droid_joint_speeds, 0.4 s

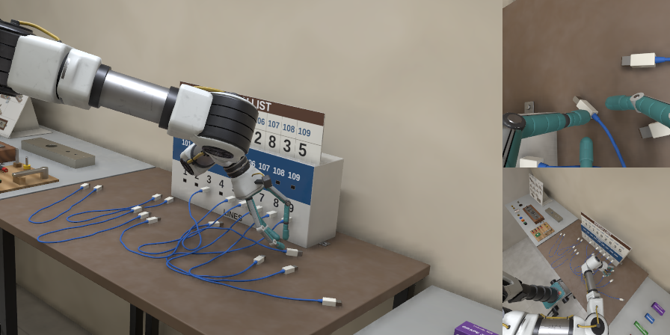R joints 73 50 -104 104 35 -77 -70, 655 -339 52, 45 -37 -81, -64 50 -58, 30, tips 0 -2 198, 27 15 200, -27 16 200. Torso joints 453. Base. Camera -512 -1253 646, 72 64 -28, 68 -73 7

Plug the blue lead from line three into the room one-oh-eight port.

[0.05, -0.03, 0.10, -0.35, 0.62, 0.22, -0.53, 0.83, 0.000, 0.000, 0.000, 0.000, 0.000, 0.000, 0.000, 0.000, 0.000, 0.000, 0.000, 0.000, 0.000]
